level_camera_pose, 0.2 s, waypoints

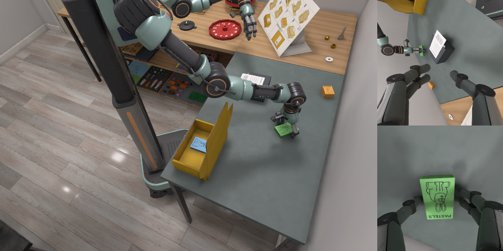R 340 925 620, 10 99 3, -32 0 95, 77, tips 0 -47 146, 12 46 147, -12 46 147. L 228 737 1066, 13 67 -73, -12 74 66, 38, tips 0 28 145, 12 -27 147, -12 -27 147. Base. Camera 1764, -9 81 58, 99 11 0
R585731405510599503468500595077t500500500i500500500m500500500 L557684516513567427488574566038t500500500i500500500m500500500 B500500500

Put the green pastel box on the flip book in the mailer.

R585731405510599503468500595067t500508500i500492500m500492500
